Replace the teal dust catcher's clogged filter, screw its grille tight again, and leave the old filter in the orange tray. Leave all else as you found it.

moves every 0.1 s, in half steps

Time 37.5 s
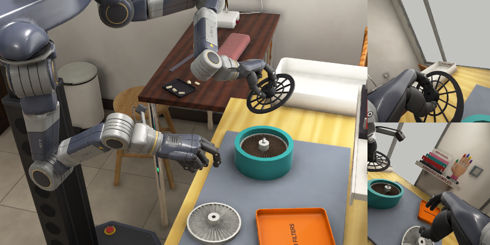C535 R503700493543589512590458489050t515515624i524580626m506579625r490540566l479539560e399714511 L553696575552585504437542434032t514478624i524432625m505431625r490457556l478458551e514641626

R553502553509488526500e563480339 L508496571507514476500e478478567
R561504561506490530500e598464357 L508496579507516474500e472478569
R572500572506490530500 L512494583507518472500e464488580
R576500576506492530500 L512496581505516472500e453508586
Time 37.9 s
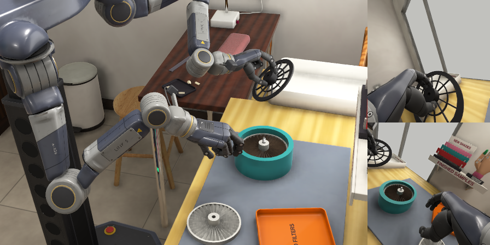C535 R517701507520596519598480495050t515515624i524580626m506579625r490540566l478539560e418706480 L557695592568573501439557445032t514478625i524432625m505431625r490457556l478458551e508637642

R574502578504496530500 L510498577505516474500e445518583
R570504574500500530500 L506496566505514476500e446516571
R564506570496504528500 L505494556505512480500e449510561
R562512569489508517500 L505494548505510482500e453510550
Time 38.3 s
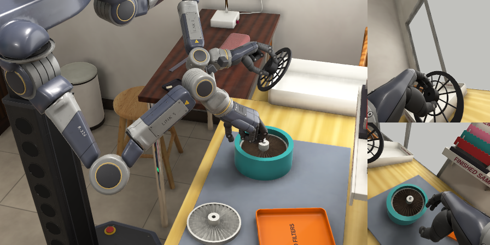C535 R532703523499598517600503494050t515515624i524580626m506579625r490540566l478539560e445691477 L559694606579562496444568453032t514478625i524432625m505431625r490457556l478458551e496640658

R560520571486510507500 L504496538505508484500e460512540
R551522561484512499500 L501496520e477508523
R539524548482512495500 L498498506500502498500e490508507
R526522533482510491500 Le498502502
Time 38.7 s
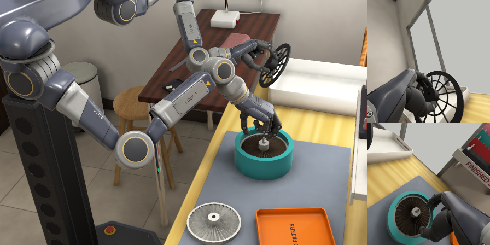C535 R543708536499600505599502485050t515515624i524580626m506579625r490540566l478539560e459683487 L560694610581558494446572456032t514478625i524432625m505431625r490457556l478458551e490642664

R519516525486508491500
R515516519494504498500
R515514517498500502500
R507508510
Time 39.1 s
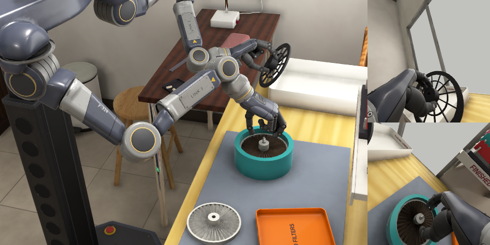C535 R547712540500600500599500483050t515515624i524580626m506579625r490540566l478539560e463681493 L560694610581558494446572456032t514478625i524432625m505431625r490457556l478458551e490642664

R500502502
hold
hold
hold
hold
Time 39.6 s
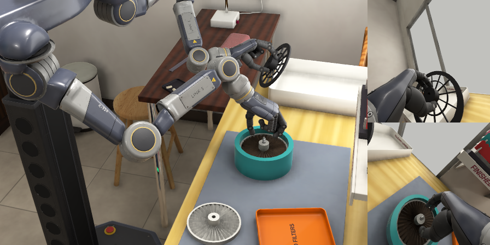C535 R547712540500600500599500483050t515515624i524580626m506579625r490540566l478539560e463681493 L560694610581558494446572456032t514478625i524432625m505431625r490457556l478458551e490642664

L496496498
hold
hold
R496502498t500501500i500499499
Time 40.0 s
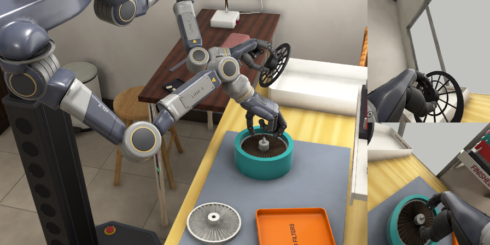C535 R547712540500600500599500483050t515515624i524580626m506579625r490540566l478539560e463681493 L560693609581558494446572456032t514478625i524432625m505431625r490457556l478458551e490642664

R498516498t500506500i500495499m500495500
R498530496i500495500
R498534498i500496500m500495500
R496530498t500504500i500496500m500496500
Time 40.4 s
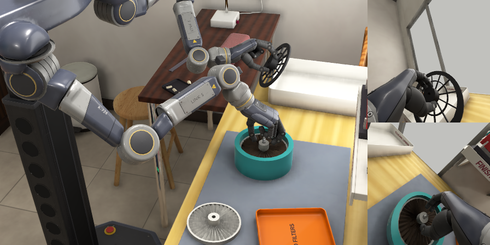C535 R547718539500600500599500483039t515520624i524574625m506574625r490540566l478539560e462683493 L560693609581558494446572456032t514478625i524432625m505431625r490457556l478458551e490642664

R496522500i500496500m500496500
R498516498t500503500i500496500m500496500
R498508500500500500500t500503500i500496500m500496500
R496504500t500504500i500496500m500496500
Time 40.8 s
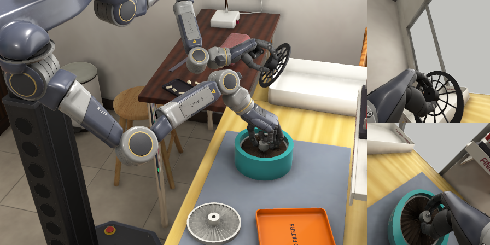C535 R547721539500600500599500483030t515524624i524569625m506568625r490540566l478539560e460685494 L560693609581558494446572456032t514478625i524432625m505431625r490457556l478458551e490642664

Ri500496500m500496500
Rt499504500i500496500m500496500
Rt499504500i500496500m500496500
Rt499500500i500501500m501500500
Rt501511497i499495499m500495498r500500499l500500499
Rt502523493i498490497m500490496r500500497l501500497 Lt502483496m501508497
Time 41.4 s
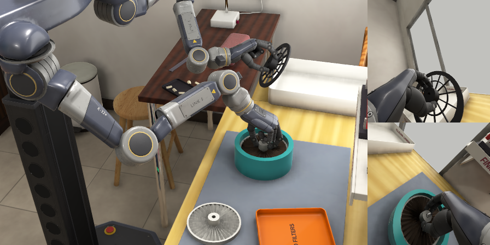C535 R546722539500600500599500483024t515527624i524566625m506565625r490540566l478539560e460685494 L560694609581558494446572456032t514478625i524432625m505431625r490457556l478458551e490642664

Rt503530489i498485495m499486494
R498496498r500500497l501501497
R498494498t504530489i498484495m499485494r500500497l501500497
R498486498r500500497l500500498
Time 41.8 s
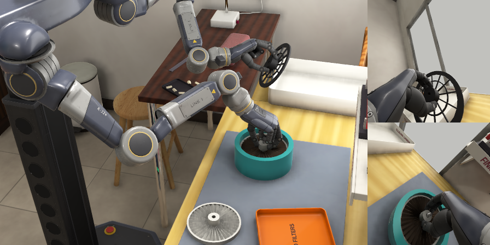C535 R546721539500600500599500483021t515529624i524565625m506564625r490540561l479539555e460685493 L560694609581558494446572456032t514478625i524432625m506431625r490457556l478458551e490642664

R498478500r500500497l500500498
R498482500
Rt503530488r500501497l500501498 L496496500
R498494500
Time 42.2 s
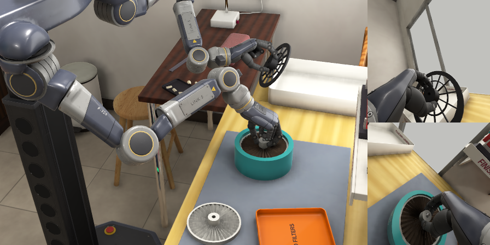C535 R546719539500600500599500483020t516529624i524565625m506563625r491540558l479540553e461684493 L560693609581558494446572456032t514478625i524432625m506431625r490457556l478458551e490642664

hold
Rm500487494r499501499l500501498
R498490500
R498484500
R498476500r500501499
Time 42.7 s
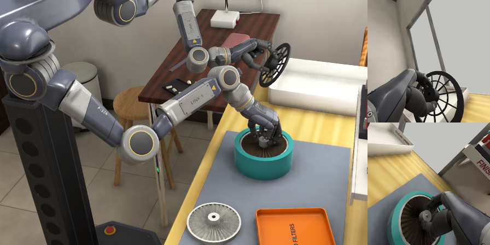C535 R547718539500600500598500483020t516529624i524565625m506563625r490541557l478541551e461684493 L560693609581558494446572456032t514478625i524432625m506431625r490457556l478458551e490642664

R498468500
R498462500e512480497
R498456496
R499446478
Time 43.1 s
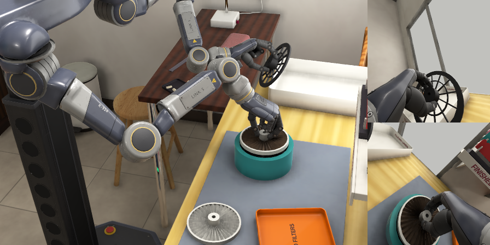C535 R547711539500600500599500483020t516529624i524565625m506563625r490542556l478541551e463681493 L560693610581558494446572456032t514478625i524432625m506431625r490457556l478458551e490642664

R503446452
R506470422
R507500400
R508510392e475506451
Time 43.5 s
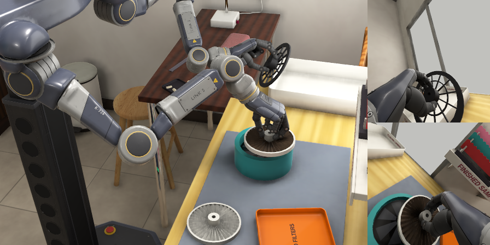C535 R548705524500600500599500483020t516529624i524565625m506563625r490542556l478541551e461680485 L560693610581558494446572456032t514478625i524432625m506431625r490457556l478458551e490642664

R510510390e477502453
R510510392e478502459
R510514394e478502463
R510518394
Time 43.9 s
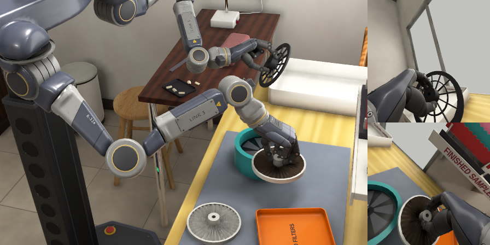C535 R551708501500600500599500483020t516529624i524565625m506563625r490542556l478541551e456680476 L560693610581558494446572456032t514478625i524432625m506431625r490457556l478458551e490642664

R510520394 Lt503483496
R510524394t501529488r500501500l500501500
R509526398
R509526408
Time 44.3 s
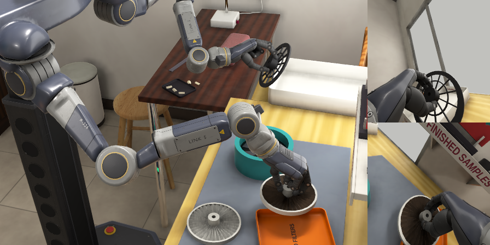C535 R554713478500600500599500483020t516529624i524565625m506563625r490543556l478542551e452680470 L560693609581558494446572456032t516478625i524432625m506431625r490457556l478458551e490642664

R506524420
R503524436
R502526454
R501528474
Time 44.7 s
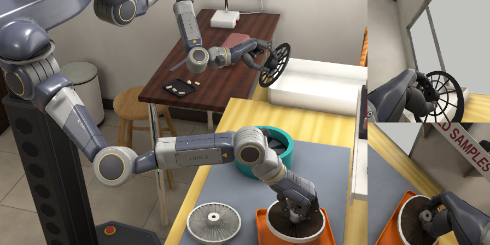C535 R556719464500600500599500483020t515529624i524565625m506563625r490543556l478542551e452679468 L560693609581558494446572456032t516478625i524432625m506431625r490457556l478458551e490642664

R499528488
R498516496
hold
R498498500
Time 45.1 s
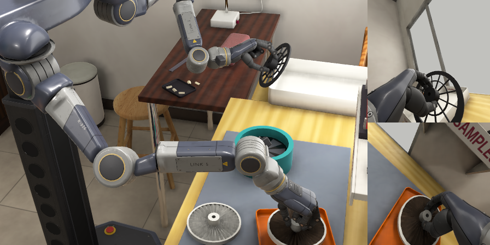C535 R556723462500600500599500483020t515529624i524565625m506563625r490543556l478542551e452679469 L560693609581558494446572456032t516478625i524432625m506431625r490457556l478458551e490642664

Lt500483496m500507498
R496502500
R496514500
R496528500e502500502
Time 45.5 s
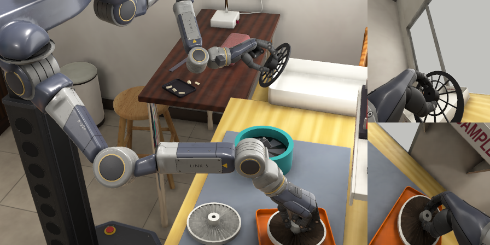C535 R556725462500600500599500483020t515529624i524565625m506563625r490543556l478542551e452680469 L560693609581558494446572456032t514478624i524432625m506431625r490457556l478458551e490642664

R498532502
R498528500
R496522500t503529488
R496514498
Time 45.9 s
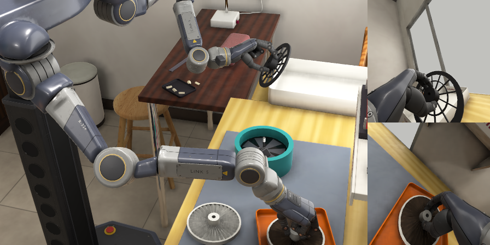C535 R556732462500600500599500483020t515529624i524565625m506563625r490543556l478542551e452681470 L560693609581558494446572456032t514478624i524432625m506431625r490457556l478458551e490642664

R498508500
R498504502
hold
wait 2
R496504498500502500500t502515496i499492498m500493498
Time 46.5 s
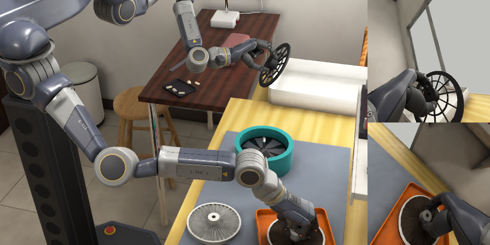C535 R556732462501600500598499483020t515529624i524565625m506563625r490543556l478542551e452681471 L560693610581558494446572456032t514478624i524432625m506431625r490457556l478458551e490642664

Rt500500501i500499500m500499500
R496500500500502502500t500499500i500502500m500501500
R494494500t500498500i500503500m500503500
R496476500t500497499i500504500m500504500
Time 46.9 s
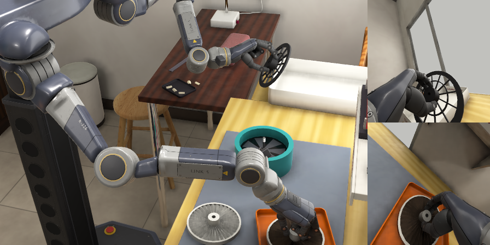C535 R556731462499600500598500481026t515526624i524568626m506565625r490543556l478542551e452681471 L560693609581558494446572456032t514478624i524432625m506431625r490457556l478458551e490642664

R494454500t500493500i500507500m500508500r500499502l500499501
R476438507500498498500t500488500i500511500m500513500r500498504l501497503
R453438514r500499503l501498506
R429462522t500494500r500499506l501498505
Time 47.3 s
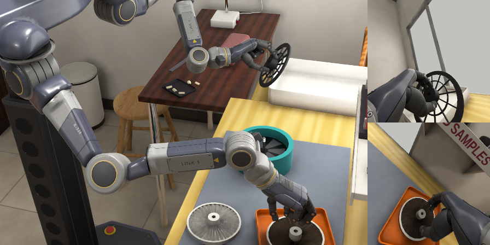C535 R550719464501600499598499482049t515515624i524579626m506578625r490541560l479540555e448682467 L560693610581558494446572456032t514478624i524432625m506431625r490457556l478458551e490642664

R410486527l500500502e435544486
R402498531r500499505l500500502
R402500533r500500502
R402500533r500500502
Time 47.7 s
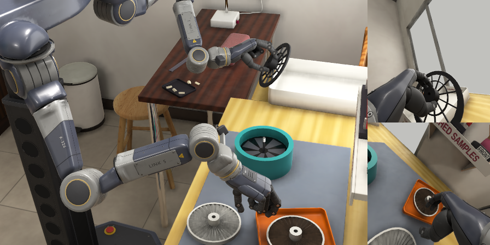C535 R529719471501600499598499482051t515514624i524579626m506579625r490540565l478539558e432693467 L560693609581558494446572456032t514478624i524432625m506431625r490457556l478458551e490642664

R406500531l500500502
R416500528
R426502526e451528521
R439506521e459522520
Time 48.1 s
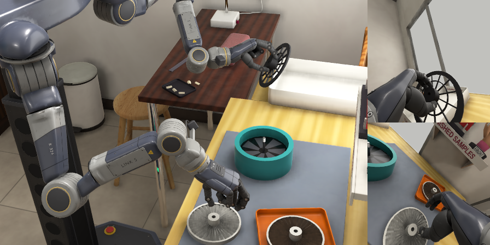C535 R512719477501600500598499482051t515514624i524579626m506579625r490540566l478539559e418702473 L560693609581558494446572456032t514478624i524432625m506431625r490457556l478458551e490642664

R453512516l501500500e467520526
R469520510
R482522505
R490516501
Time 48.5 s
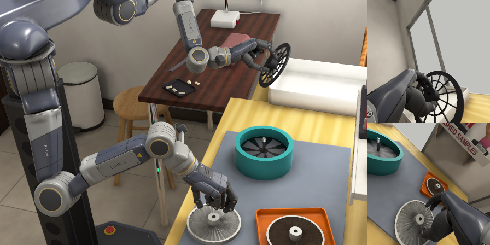C535 R507723479500600500598500482051t515514624i524579626m506579625r490540566l479539559e411706478 L560693609581558494446572456032t514478624i524432625m506431625r490457556l478458551e490642664

hold
hold
hold
R500514500t500505500i499495500m500495500
R500530500
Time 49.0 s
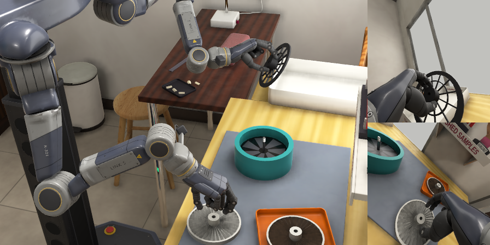C535 R507724479500600500598500482049t515515624i524578626m506578625r490540566l479539559e411707480 L560693609581558494446572456032t514478624i524432625m506431625r490457556l478458551e490642664

R498536500t500505500i500495500m500495500
R498532498t500504500i500495500m500495500
R498524500t500504500i500494500m500495500
R496516500t500504500i500494500m500495500
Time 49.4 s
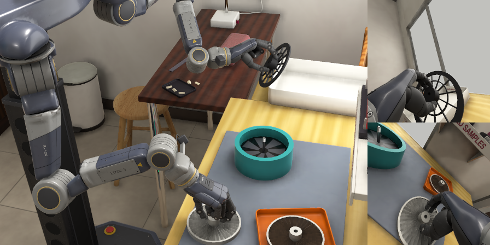C535 R507731479500600500598500482036t515521624i524571626m506571625r490540566l479539559e408709483 L560693609581558494446572456032t514478624i524432625m506431625r490457556l478458551e490642664

R496508500t500504500i500494500m500495500
R498504500t500504500i500494500m500495500
R498502500t500504500i500499500m500495500
Rt500505500m500495500
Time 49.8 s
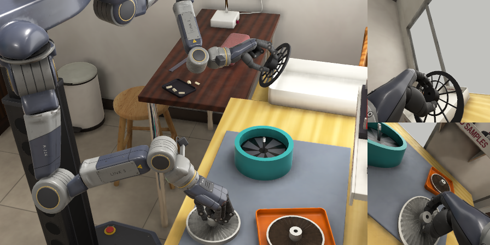C535 R507732479500600500598500482026t515525625i524565626m506565625r490540566l479539559e408709484 L560693609581558494446572456032t514478624i524432625m506431625r490457556l478458551e490642664

Rt500501500i500498500m500499500 Lt502483496
Rt500505499i500495499m500498499r500500499
Rt501510497i499493498m500495497r500500497l500500497
Rt501511497
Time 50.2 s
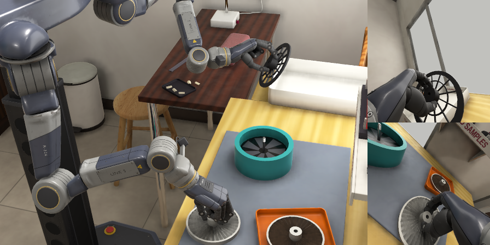C535 R507733479500600500598500482023t515526624i524564625m506564625r490540564l479539558e408709484 L560693609581558494446572456032t515478625i524432625m506431625r490457556l478458551e490642664

R498496498t500509498i499496499m500496498r500500497
R498478500r500500497l501501498
R500456502r500500497l501501498
R509436517r500500497l500501498
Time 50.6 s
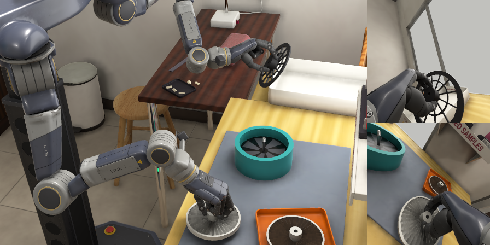C535 R507726479500600500598500482023t515526624i524564625m506564625r490540561l479540555e409708482 L560693609581558494446572456032t515478625i524432625m506431625r490457556l478458551e490642664

R520426533
R533430554t501509498i499495499r500500497l500500498
R542440568t501510498m500495499e580460462
R548450577t501512497i499494498m500494498r500501498l500501498
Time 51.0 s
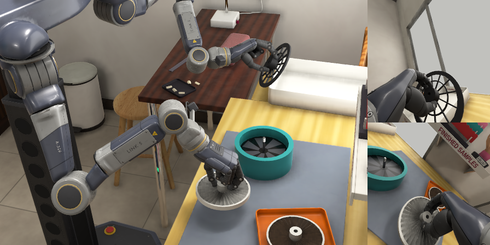C535 R515712492500600500598500482023t515527624i524564626m507564625r491540558l479541553e423701473 L560693609581558494446572456032t515478625i524432625m506431625r490457556l478458551e490642664

R550456581l500501498
R552466583r499501499
R554476585r499501499
R553486587m499494498
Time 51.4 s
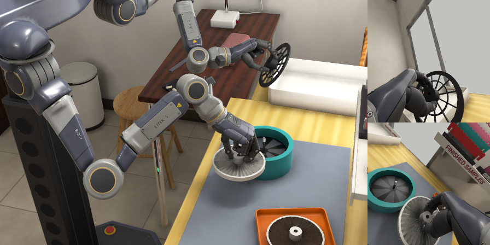C535 R526706508500600500598500482022t515527624i524564625m507564625r490541557l478542551e442693475 L560693609581558494446572456032t515478625i524432625m506431625r490457556l478458551e490642664

R553490587e572462534
R554492583r500502499e568460538
R550492579
R544494570
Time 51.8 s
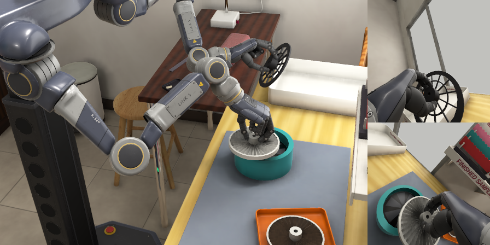C535 R539705529500600500598500482022t515527624i524563625m506564625r490543556l478542551e457685484 L560693610581558494446572456032t515478625i524432625m506431625r490457556l478458551e490642664

R537494562
R529496548
R522498537
R513508523
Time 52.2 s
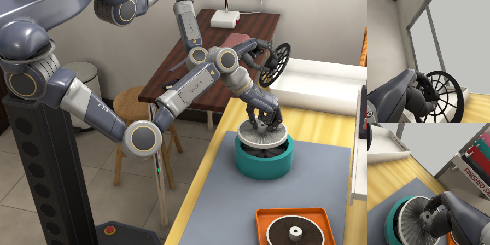C535 R546705539500600500598500482022t515527624i524563625m506564625r490543556l478542551e464680493 L560693610581558494446572456032t515478625i524432625m506431625r490457556l478458551e490642664

R507514510
R500512504
hold
hold
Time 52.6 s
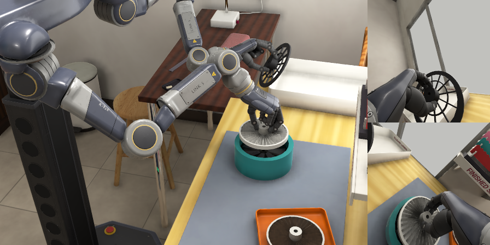C535 R547707540500600500598500482022t515527624i524563625m506564625r490543556l478542551e464680494 L560693609581558494446572456032t515478625i524432625m506431625r490457556l478458551e490642664

hold
R498498498
hold
R500500498
R500502498
R500506500
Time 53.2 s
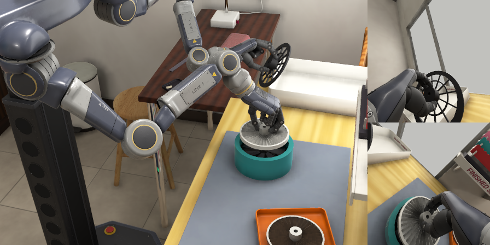C535 R547707540500600500598500482022t515527624i524563625m506564625r490543556l478542551e464680494 L560693610581558494446572456032t515478625i524432625m506431625r490457556l478458551e490642664

R498508500
R496508500
R496508498
R498508498
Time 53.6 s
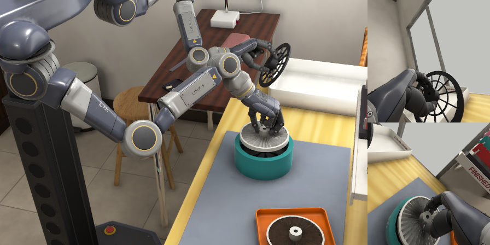C535 R547709540500600500598500482022t515527624i524563625m506564625r490543556l478542551e463681494 L560693610581558494446572456032t515478625i524432625m506431625r490457556l478458551e490642664

R498508498
hold
hold
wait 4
R496496498
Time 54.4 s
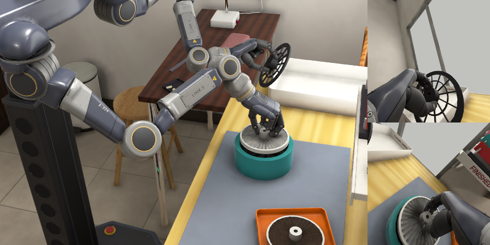C535 R547711540500600500598500482022t515527624i524563625m506564625r490543556l478542551e463681495 L560693610581558494446572456032t515478625i524432625m506431625r490457556l478458551e490642664

hold
hold
hold
R496508500t501518495i499491498m500491497
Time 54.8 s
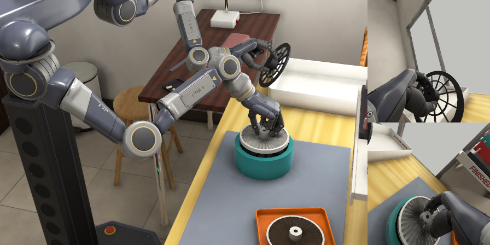C535 R547711540500600500598500482022t515527624i524563625m506564625r490543556l478542551e463681494 L560693610581558494446572456032t515478625i524432625m506431625r490457556l478458551e490642664

R496520500t501521493i499490497m500490496
R498528498t501523493i498489497m500489495
R498530498i498489497m500488495e496504498
R496530500
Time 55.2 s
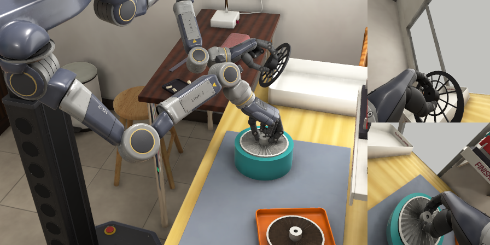C535 R547717540500600500598500483021t515527624i524563626m506563625r490543556l478542551e462683494 L560693610581558494446572456032t515478625i524432625m506431625r490457556l478458551e490642664

R496528498
R498522498
R498516500
R496512500
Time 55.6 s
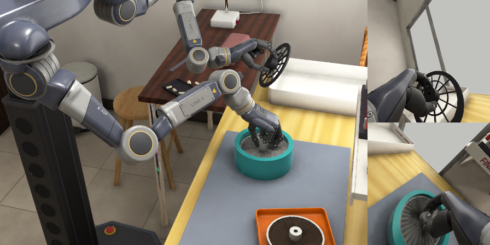C535 R547722540501600500598499482021t514527624i524562626m506563625r490543556l478542551e460685494 L560693610581558494446572456032t515478625i524432625m506431625r490457556l478458551e490642664

R496508500
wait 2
R496504498
R496500498
hold
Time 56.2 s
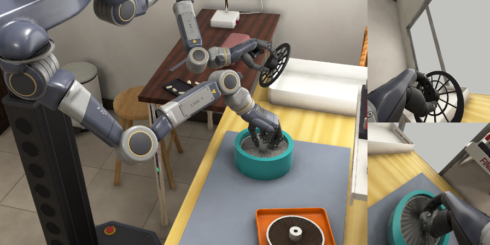C535 R547721540501600500598499482021t514527624i524562626m506563625r490543556l478542551e460685494 L560693610581558494446572456032t515478625i524432625m506431625r490457556l478458551e490642664

hold
R496498498t502517495i498492497m500491496
R496498498500502502500t501506499i499497499m500497499
R496496500t500499500i500501500m500501500
R498488500t500498500i500502500m500502500
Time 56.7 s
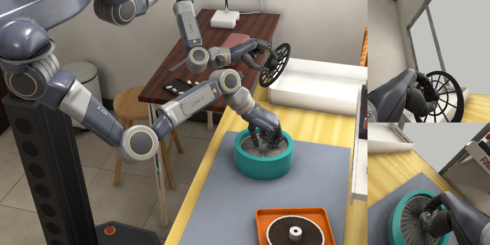C535 R547721540500600500598500482023t515526624i524563626m506564625r490543556l478542551e461684495 L560693610581558494446572456032t515478625i524432625m506431625r490457556l478458551e490642664

R498460500t500497500i500503500m500503500
R494434496t500497500i500504500m500504500
R481422481500498498500t500490500i500513500m500511500r500498503l500500503
R464426464500498498500i500513500m500512500r500496505l500499503 L496498494
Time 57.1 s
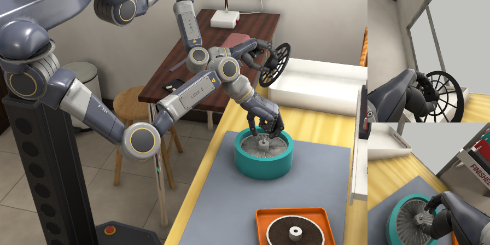C535 R546710538500600500598500482034t514521624i524570626m506570625r490543557l478542551e462682493 L560693610581558494446572456032t515478625i524432625m506431625r490457556l478458551e490642664

R454450455499500486500r500499505l501498506e472516454 L494500472500498508500e502528496
R450480453497504474500r500500503l500499504 L489504445499494520500e513546483
R437494441496506470500r500500502 L486506425498492528500e536540460
R426494430496506470500r500500502l500500502 L485506413498490532500e553534439
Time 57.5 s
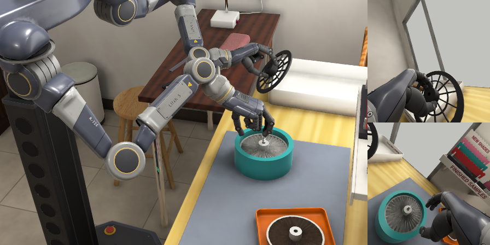C535 R535703527516599498597483480050t514514624i524579626m506579625r490541562l478540557e451690483 L558695600573568496439564453032t515478625i524432625m506431625r490457556l478458551e494649660

R420494424498506470500r500500502 L485506409498490532500e558530425
R420494426498504470500r500500502 L485508411496492532500e554522421
R429494434495504474500r500500502l501500501 L486508421496492530500e548510422
R437496443495504478500r500500502 L488506433499492526500e540508428
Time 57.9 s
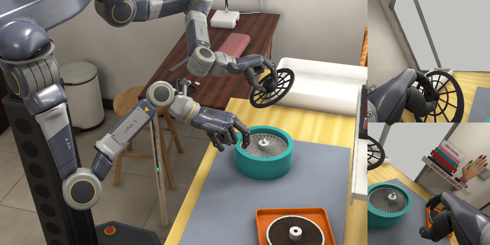C535 R520701511538592495590462477050t514514624i524579626m506579625r490541564l478540559e423704480 L555698581555583499429547447032t515478625i524432625m506431625r490457556l478458551e505653643

R447498451497504480500l500499501 L489506443499494522500e529510437
R460498462499502484500r500499501l500499501e401536595 L490504455499496516500
R469498472499502490500e425526630 L494502468499496512500
R473496477499502490500e445512663 L496502472499496510500
